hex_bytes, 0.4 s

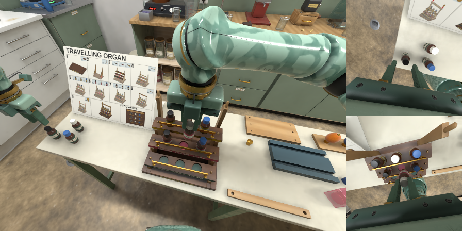R 46 298 219, 0 100 0, 98 0 -22, 19. L -508 410 320, 0 100 0, 97 0 -23, 41. Base. Head 0 50. Camera 518, 0 77 64, 100 0 0

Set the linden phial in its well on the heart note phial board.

7EF7A18EF7FF811801FFF8008008008008008009FD800800800800800
